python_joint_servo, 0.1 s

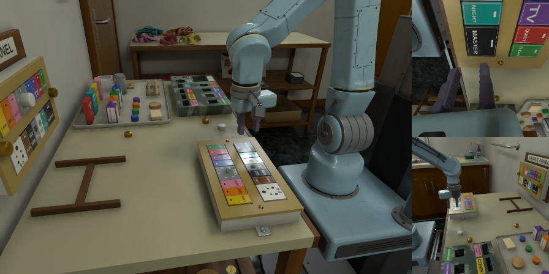R joints -93 -9 -82 129 -28 64 77, 365 20 76, -3 0 -100, 98 21 -3, 32. Torso joints 321. Camera 576 600 388, -17 -86 -48, -98 19 2
arm.servo_j([-1.617, -0.150, -1.439, 2.251, -0.481, 1.111, 1.346])
arm.gripper.move(0.032)
torso.move(0.321)

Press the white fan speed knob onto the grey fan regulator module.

arm.servo_j([-1.599, -0.228, -1.525, 2.232, -0.589, 1.126, 1.192])
